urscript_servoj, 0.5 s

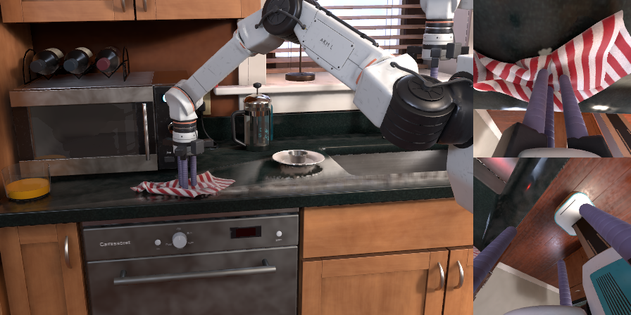R joints 132 24 78 111 97 101 -131, 435 16 1181, 0 0 -100, 0 -100 0, 116. L joints 124 22 -33 71 37 -61 -18, 596 641 930, 1 1 -100, 26 -97 -1, 24. Torso joints 763. Camera -760 669 1401, 95 -12 -28, -13 -99 -2
servoj([2.3011, 0.4244, 1.3551, 1.9297, 1.6845, 1.7571, -2.2906]) # right
rq_move(0) # right
servoj([2.1618, 0.3821, -0.5846, 1.2477, 0.6536, -1.0641, -0.3104]) # left
rq_move(202) # left
set_torso([0.763])

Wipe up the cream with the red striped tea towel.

servoj([2.3008, 0.4226, 1.3539, 1.9262, 1.6841, 1.7584, -2.2927]) # right
servoj([2.1383, 0.3288, -0.5432, 1.2428, 0.6579, -1.0705, -0.2422]) # left
